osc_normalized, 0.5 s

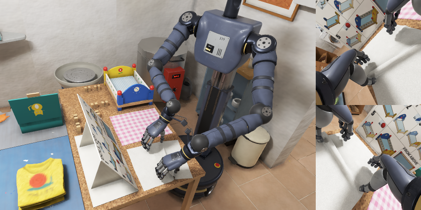R 565 31 38, 1 0 -100, 99 -12 1, 80, tips 15 -1 124, 21 94 125, 4 94 125, -12 95 122, -28 96 107. L 634 182 30, 1 -1 -100, -79 61 -1, 60, tips 15 -9 124, 21 -84 125, 4 -84 126, -13 -85 121, -28 -87 109. Base. Camera 1195 518 859, -64 -51 -58, -68 73 11

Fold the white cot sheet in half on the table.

[0.004, 0.000, -0.020, 0.000, 0.000, 0.000, -0.67, 0.000, 0.000, 0.000, 0.000, 0.000, 0.000, 0.000, 0.000, 0.000, 0.000, 0.000, 0.000, 0.000, 0.000, 0.000, 0.013, -0.005, -0.015, 0.000, 0.000, 0.000, -0.60, -0.003, 0.067, -0.003, 0.000, -0.062, 0.000, 0.000, -0.062, 0.000, 0.000, -0.063, 0.001, 0.004, -0.037, -0.010, 0.000, 0.000, 0.000]
